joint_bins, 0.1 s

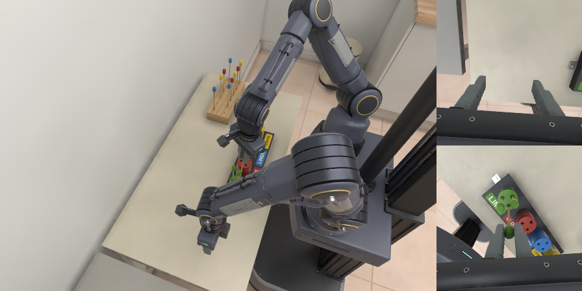R joints -26 47 32 97 -40 66 20, 351 95 234, 1 -1 -100, 85 -53 2, 14. L joints 11 20 -13 119 -24 36 -4, 360 344 147, 0 0 -100, 0 -100 0, 70. Torso joints 583. Base. Camera 252 635 1023, 19 -56 -80, -94 -35 2

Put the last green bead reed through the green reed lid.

131 133 129 130 121 123 133 23 128 128 128 128 128 128 128 162 129 128 128 128
